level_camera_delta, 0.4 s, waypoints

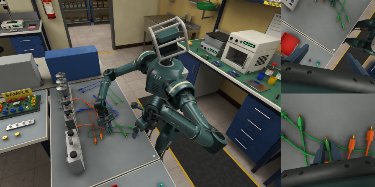R -187 921 726, 27 91 -31, -76 1 -65, 19. L 32 648 523, -18 97 19, 71 -1 70, 110. Base. Camera 940, 2 62 78, 100 -3 0

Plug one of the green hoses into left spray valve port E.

R500507501500500500482 L500500500 B500500500
